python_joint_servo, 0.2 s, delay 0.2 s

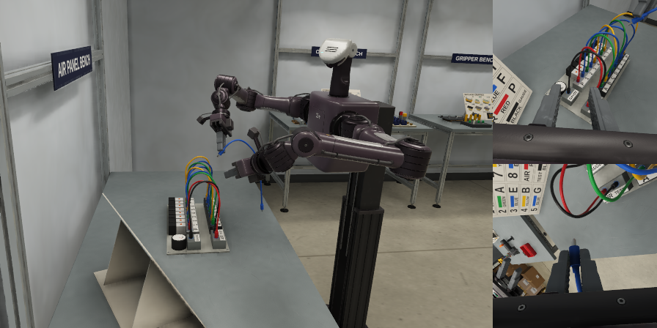R joints 89 37 -69 101 -70 17 10, 496 31 340, 5 66 -75, -48 -64 -60, 12. L joints 85 95 -77 109 -43 41 -113, 497 317 344, 44 -76 -47, -86 -50 1, 33. Torso joints 771. Base. Camera 705 1479 742, -20 -93 -30, -98 19 5
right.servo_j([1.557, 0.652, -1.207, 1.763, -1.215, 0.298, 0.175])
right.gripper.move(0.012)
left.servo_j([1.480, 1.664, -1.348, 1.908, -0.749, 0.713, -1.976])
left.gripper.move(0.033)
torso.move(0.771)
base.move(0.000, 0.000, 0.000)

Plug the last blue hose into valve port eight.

right.servo_j([1.560, 0.641, -1.210, 1.757, -1.216, 0.294, 0.180])
right.gripper.move(0.000)
left.servo_j([1.478, 1.666, -1.351, 1.898, -0.748, 0.723, -1.985])
base.move(0.001, -0.098, -0.004)
